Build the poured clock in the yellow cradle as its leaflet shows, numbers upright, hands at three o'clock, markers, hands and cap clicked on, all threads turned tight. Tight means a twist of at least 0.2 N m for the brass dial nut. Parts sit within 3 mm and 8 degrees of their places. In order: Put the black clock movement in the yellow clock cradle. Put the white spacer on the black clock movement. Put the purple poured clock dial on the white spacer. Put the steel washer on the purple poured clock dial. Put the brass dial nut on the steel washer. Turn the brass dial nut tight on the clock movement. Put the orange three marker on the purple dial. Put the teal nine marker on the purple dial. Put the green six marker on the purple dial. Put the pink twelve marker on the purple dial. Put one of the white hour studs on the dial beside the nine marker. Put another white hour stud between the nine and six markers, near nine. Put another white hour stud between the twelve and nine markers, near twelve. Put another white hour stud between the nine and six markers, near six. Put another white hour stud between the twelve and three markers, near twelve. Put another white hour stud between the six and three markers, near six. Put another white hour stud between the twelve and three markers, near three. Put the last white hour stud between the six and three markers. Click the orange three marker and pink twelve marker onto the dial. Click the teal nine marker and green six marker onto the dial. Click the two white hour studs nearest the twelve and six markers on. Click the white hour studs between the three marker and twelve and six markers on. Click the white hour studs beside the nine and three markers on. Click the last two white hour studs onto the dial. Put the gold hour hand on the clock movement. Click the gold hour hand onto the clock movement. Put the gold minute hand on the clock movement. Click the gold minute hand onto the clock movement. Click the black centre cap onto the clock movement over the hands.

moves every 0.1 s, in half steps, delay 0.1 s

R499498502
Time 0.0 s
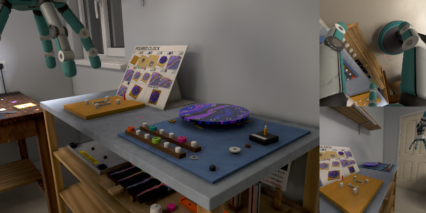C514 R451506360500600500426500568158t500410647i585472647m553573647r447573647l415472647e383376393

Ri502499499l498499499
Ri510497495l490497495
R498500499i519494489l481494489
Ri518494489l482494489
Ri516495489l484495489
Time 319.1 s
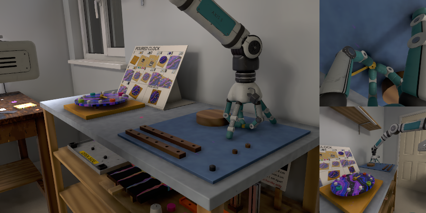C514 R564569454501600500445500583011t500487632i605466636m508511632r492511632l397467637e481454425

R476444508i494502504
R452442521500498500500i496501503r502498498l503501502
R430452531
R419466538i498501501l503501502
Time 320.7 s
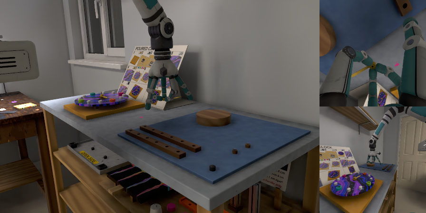C514 R500552489501600500441501581011t500487632i593470644m508511632r492511632l404469642e450414443

R421494552
R420494554502498500500i498500501
R422494554
R424492557
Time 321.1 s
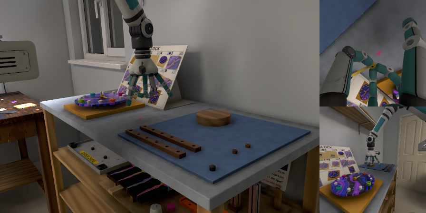C514 R484552500501600500440501580011t500487632i592470644m508511632r492511632l404469642e441411449

R424492557500498502500
R424494559
R426494559502498500500
R427494561502498500500
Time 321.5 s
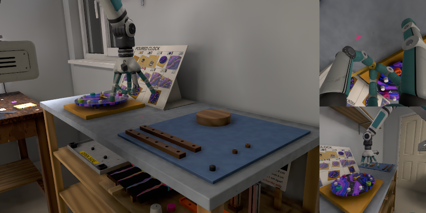C514 R465550515500600499439501580011t500487632i591470645m508511632r492511632l404469642e433412455

R427492561
R427494561500498502500
R429494563
R433494566502498500500
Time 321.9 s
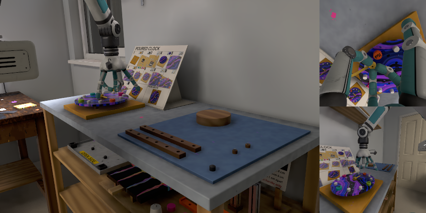C514 R449549530500600499438501579011t500487632i591470645m508511632r492511632l404469642e424414461

R435496564502498500500
R442498556r500497499
R452502545
R469506529
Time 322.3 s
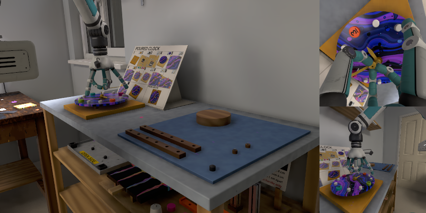C514 R435549544500600499438501578011t500487632i591470645m508511632r492511632l404469642e417419468

R486508514502498500500
R495504503
R498500498
Rr502498498
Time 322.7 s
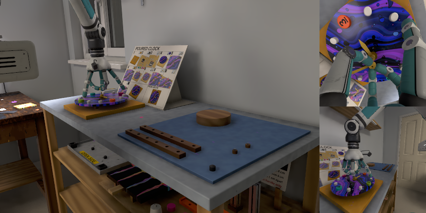C514 R432551547500600500437500578011t500487632i591470645m508511632r491511632l404469642e415422470

hold
hold
hold
hold
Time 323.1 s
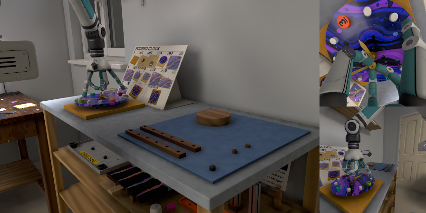C514 R432551547500600500437500578011t500487632i591470645m508511632r491511632l404469642e415422470

R503496496
hold
R501498496
hold
hold
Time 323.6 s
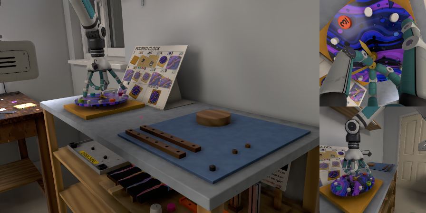C514 R432551547500600500437500578011t500487632i591470645m508511632r491511632l404469642e415422470

R498500498500496500500
R498502498500490500500
R500504498500490500500
R500506498500492500500m500497499r502498498
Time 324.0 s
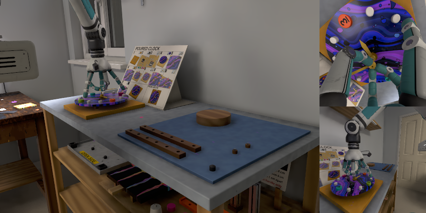C514 R432552547500600500433500575011t500487632i591470645m508511632r491511632l404469642e415423470

R501508496
R499508496500498500500
R499506496
R498506498
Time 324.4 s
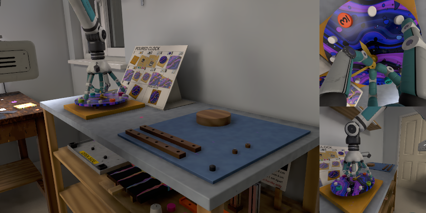C514 R432554547500600500431500572011t500487632i591470645m509511632r492511632l404469642e415424471

R500506498
R500504498
R501502496
R499502496
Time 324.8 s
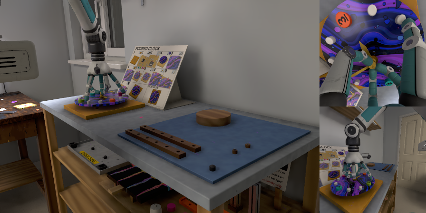C514 R432555547500600500431500573011t500487632i591470645m509510632r492511632l404469642e415425472

hold
hold
Rm498498499
hold
R500498498502502500500t500505496i501500499m497497497r502497498l499500499
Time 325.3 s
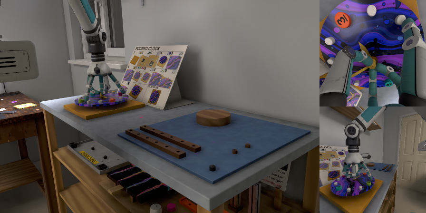C514 R432556547500600499431500573011t500487632i591470645m508510632r492511632l404469642e415425472

R500498498502510500500t500510492i503499498m494492493r506493494l497499498
R500498498502518498500i502499499l498499498
R500498498500514498500t500503498i500500501m498498498r502497498l500500501
Rt500499501i498501501m501501501r499500500
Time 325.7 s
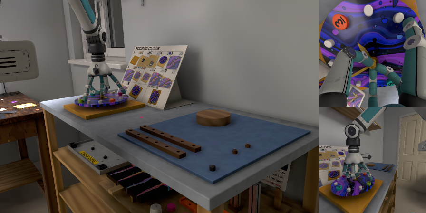C514 R432556547500600500435500576010t500487631i593470643m508510632r492511632l402468641e415425472

Rt500498501r499501500
Rt500498500m501501500r499501500
R499498496t500498500m501501500r499501500
Rt500497500m502503500r498502500
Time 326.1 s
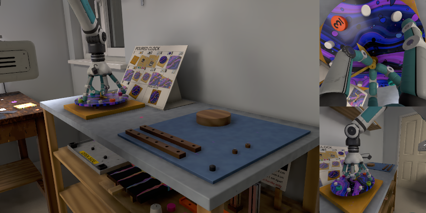C514 R432556547500600500439501579013t500485632i591471644m509511632r492512632l403469642e415426472

Rr498502500
Ri509497495l494498496
Rt500499500i515495491l491497493
R500496498i514495490l488496491
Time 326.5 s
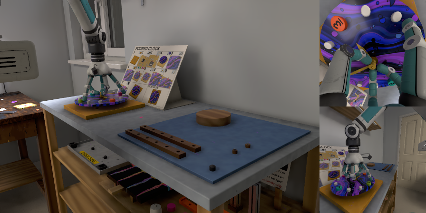C514 R432556547500600500439501579019t500482632i593470644m510514632r490514632l402468641e415425472

R500488498i510496492m500501500r499501501l490497491
R500482498l492498493
R501482496
R499486496i505499496
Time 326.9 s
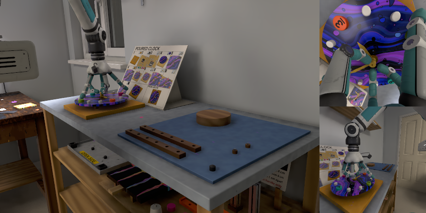C514 R432554547500600500439500579020t500482632i605466636m511515632r489515632l391465633e415424471

hold
R500496498i505499496
Rt500501500i506498495m499499500r501499500l496498496
Rt500505500m497496500r503496500
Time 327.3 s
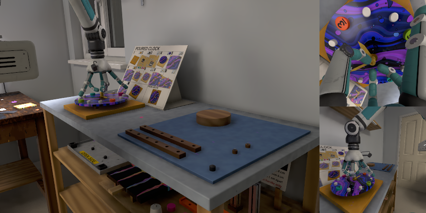C514 R432552547500600500439501579021t500482632i609465633m511515632r489515633l391465633e415423471

hold
Rt500505500m497496500r503496500
Rt500501500m500499500r500499500
Rt500504497i501500499m497496497r503496497l499500499
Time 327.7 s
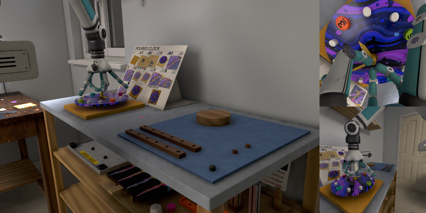C514 R432552547500600500439501579012t500487632i611464631m508511633r492512633l390464632e415423471

Rt500501500i502499498m499499500r501499500l498499498
Rt500502498m498498498r502498498
Rt500507495i499500500m495494495r505494495l500500499
Rt500500502i501500499m500500501r501500501l497499497
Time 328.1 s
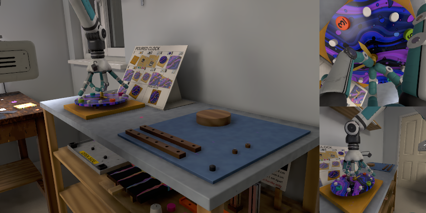C514 R432552547500600500439501579007t500489631i611464631m507509632r493510632l390464632e415423471

Rt500501500m499499499r502499499l498500498
Rt500505497i500501500m495495496r505495495l499500499
Rt500498502i504499496m499501501r501501501l496499496
R498500498i504499496l497499498
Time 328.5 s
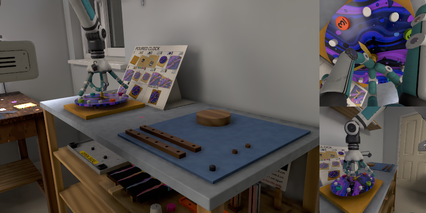C514 R432552547500600500439501579001t500493629i609465632m506507630r494507631l391465633e415423471

R498504498i502499498r500502502l497499498
Ri502499498l496499496
R501502496
R501502496i504499496
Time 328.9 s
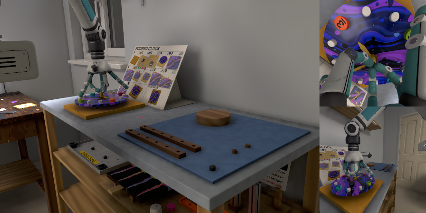C514 R432553547500600499439501579005t500489633i609465633m507508632r493508633l389464631e415424471

R501504496l497499497
hold
Ri502499498
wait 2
R498504498i504499496
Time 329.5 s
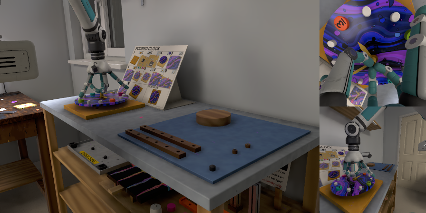C514 R432554547500600500439500579005t500489632i609465633m507508632r493508633l389464631e415424471

R498506498
R499508496
R499510496t500500501i502499498
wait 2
R499514496i504499496
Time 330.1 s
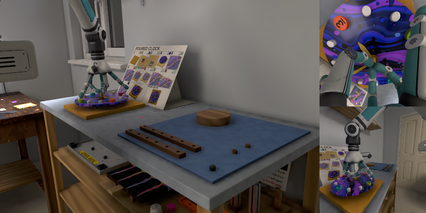C514 R432554547500600500439500579005t500489632i609465633m507508632r493508632l388464630e415425472

R499516496t500500502
R501518496
R501520496t500501500m499500500r501500500l499500499
Rt500503498i501499499m497498498r503498498l502500501
